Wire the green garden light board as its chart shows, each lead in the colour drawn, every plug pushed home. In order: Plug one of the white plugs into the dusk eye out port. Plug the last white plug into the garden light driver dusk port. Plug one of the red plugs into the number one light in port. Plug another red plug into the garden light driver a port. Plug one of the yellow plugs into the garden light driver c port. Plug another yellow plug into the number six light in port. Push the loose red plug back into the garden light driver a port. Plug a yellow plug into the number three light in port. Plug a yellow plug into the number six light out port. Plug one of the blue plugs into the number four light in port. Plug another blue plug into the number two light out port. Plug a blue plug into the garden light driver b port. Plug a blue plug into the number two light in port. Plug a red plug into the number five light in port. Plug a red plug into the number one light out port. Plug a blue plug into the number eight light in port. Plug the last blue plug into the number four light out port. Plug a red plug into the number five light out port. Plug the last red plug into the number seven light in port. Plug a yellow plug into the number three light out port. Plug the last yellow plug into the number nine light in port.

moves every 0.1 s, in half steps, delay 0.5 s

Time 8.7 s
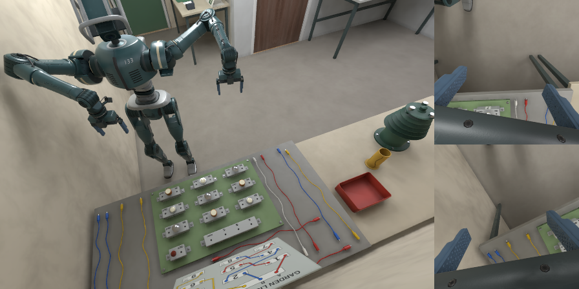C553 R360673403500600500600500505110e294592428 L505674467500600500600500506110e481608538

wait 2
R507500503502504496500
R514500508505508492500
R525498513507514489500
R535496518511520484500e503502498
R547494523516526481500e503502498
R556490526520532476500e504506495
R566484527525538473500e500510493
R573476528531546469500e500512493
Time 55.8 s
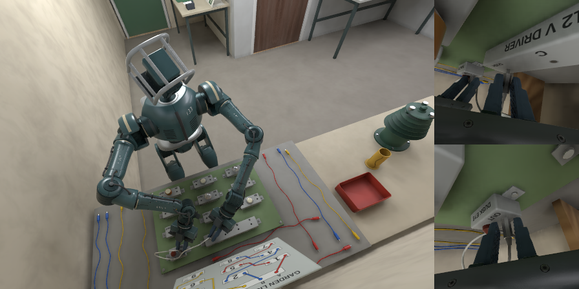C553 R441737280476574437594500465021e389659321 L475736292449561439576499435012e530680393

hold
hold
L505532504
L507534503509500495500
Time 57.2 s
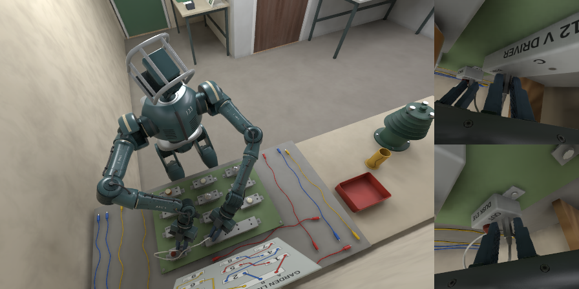C553 R441737281476574437594500465021e389659321 L475738293450562440576499435012e529681393

L500496496498500501510
L500496496498500501509
hold
hold
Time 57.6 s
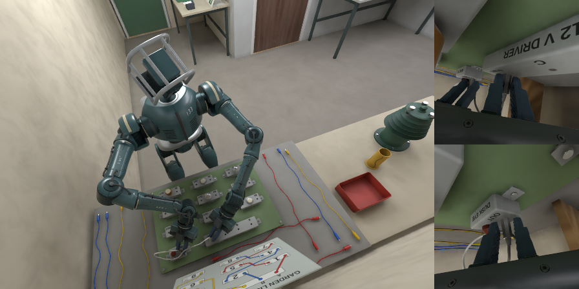C553 R441737280476574437594500465021e389659321 L475738293449562440576499435012e530682393

hold
L501500502
hold
hold
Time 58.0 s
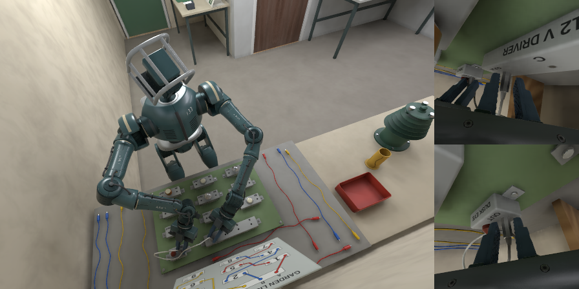C553 R441737280476574437594500465021e389659321 L475737292449561440576499435021e529682393

hold
R503490505 L503492505
R506480513 L510484513
R506472517 L515476517
R504468518 L514470519
R506446517e494466506 L514438519e528446518
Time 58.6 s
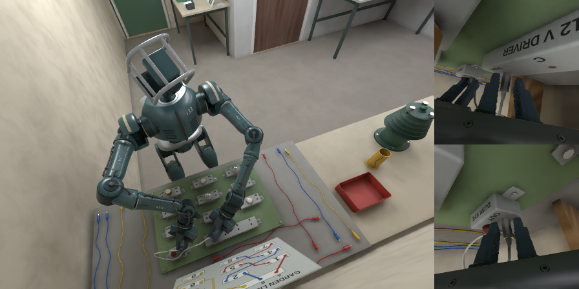C553 R441737280476574437594500465021e389659321 L475737292449561439576499435021e530682393

R505420520e489452509 L518406522501500497504e529420520
R494402525e474444511 L519380519502500485500e515392517
R475400527e457446515 L520376518505502474500e500380512
R451416528e437454516 L532384518508502464500
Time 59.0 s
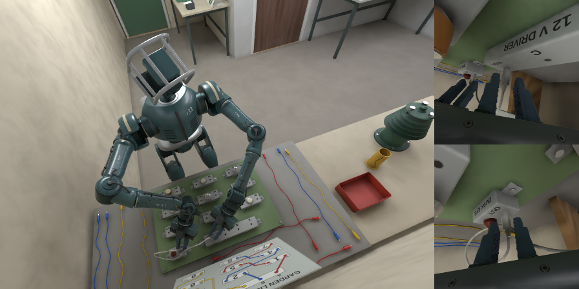C553 R442734283477574437594500465021e389657321 L477734294449561439576499436021e532679395

R443432533503496501509e428464516 L554400523512502458500
R493446549509480499500e455470514 L587432531514502454500
R554454568517462497500e493474511 L615466542517504452500
R590462581521450499500e521476508 L632492550519506451500
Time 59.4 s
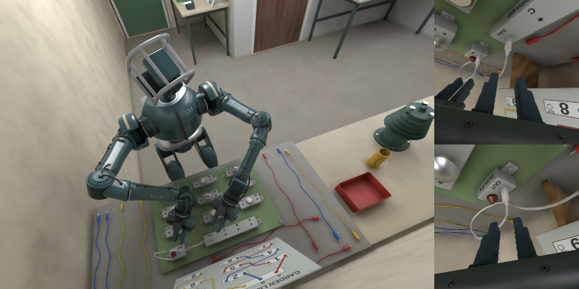C553 R442716288477574437594500465021e386649323 L481713299454565440576494436025e537664399

R594466583523444502500e530478507 L633502552521508450500
R589476584520438506500e535484504 L630504551522508449500
R587484580519436507500e539492502 L630504551525508449500
R587492580515434505500e537498499 L633504552528510450500
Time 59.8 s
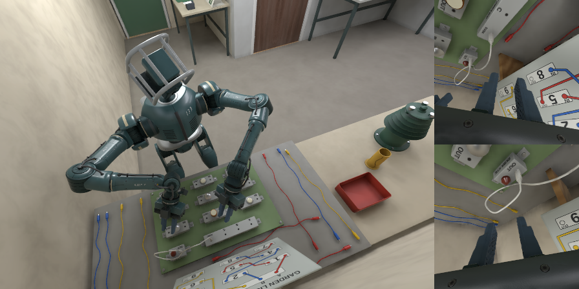C553 R436702296484577438597500474030e373640326 L494695305475580446571477433025e536642403

R587496580512432500500e531504497 L631510553530510453500
R585500581509428495500e528512497 L628524551529508456500e513514506
R584502580506426491500e527518495 L617544548530508461500e519532500
R586504579503428489500e531520493 L584574533527506467500e517550485
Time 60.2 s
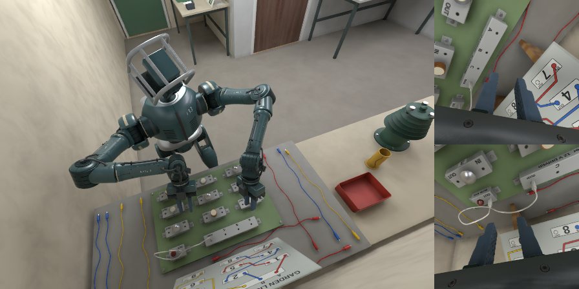C553 R455696314505585448599503516030e379636328 L521695315503591460557465426025e538636410

R587510580501430486500e538526493 L548594520523506472500e505554471
R587520580497432483500e542532493 L518596510517504478500e501558467
R583532578493434481500e547540492 L505580504514502484500e497552472
R577546575490440480500e548546494 L500548500
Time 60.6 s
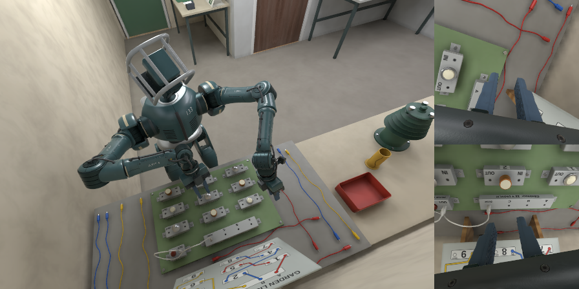C553 R474695331528589463579500562030e387636327 L548698326531592477540466415025e539634413

R567558567491450482500e549552496
R556560557492462484500e547548499
R546554544494472487500
R526534524498484492500
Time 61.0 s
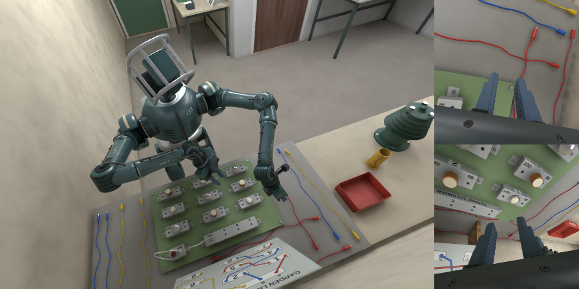C553 R492698347551584482539496592030e394641326 L557715330547588490532473409025e541645409

hold
hold
R499500498
hold
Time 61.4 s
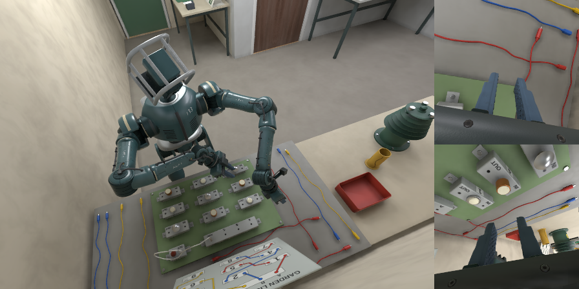C553 R505709361564577497506499600030e405651326 L557719330549587492531474409025e541649406

B500503498
B500507495
B500512490
B500517486
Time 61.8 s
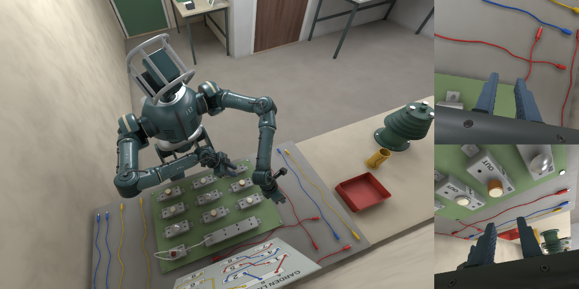C553 R507712363566575499501500600030e408654326 L557719330549587492531474409025e541649406

B501522482
B501526479
B501530476
B501533473
B501535471
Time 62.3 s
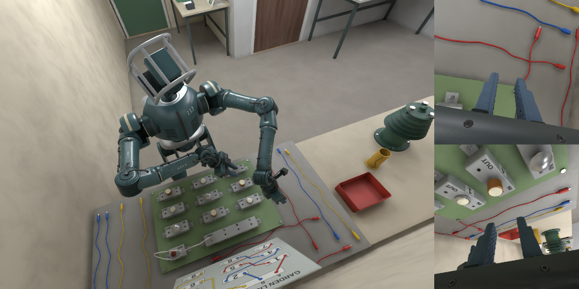C553 R508712363566575498503500600030e408654327 L558719330549587491530474408025e543649406

B501536469
B501538468
B501538468
B501538469
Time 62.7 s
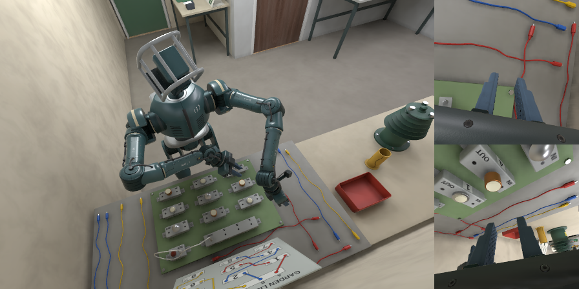C553 R513712363565575494509500600030e411654333 L561719327548587488524474407025e550649404

B502538469
B502537470
B501534471
B500531474
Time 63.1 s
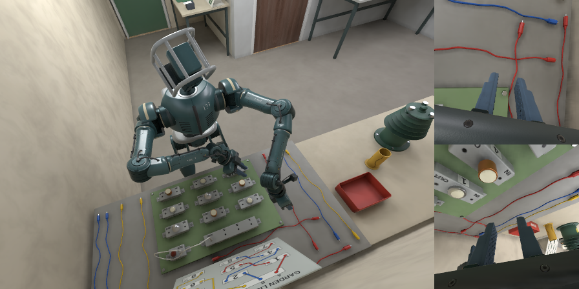C553 R520712362565575489518500598030e416654342 L564719322547587484516474405025e560649400

B501527477
B501524480
B501520484
B500515488
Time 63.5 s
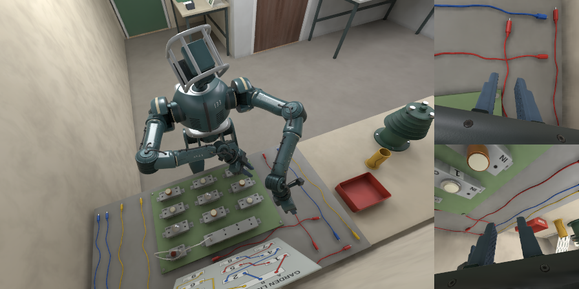C553 R527712361563575483526500596030e421654350 L567719317545587480507474404025e571649395

B500510492
B500505495
hold
R500500500
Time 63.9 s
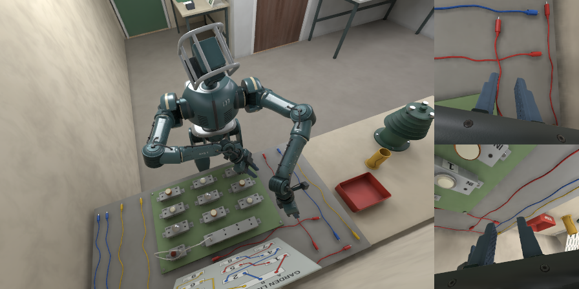C553 R532712360562576478533500594030e426654356 L569720313544587477501474403025e578649390

hold
hold
L536512506505502490500
L575522510511502477500e514528501
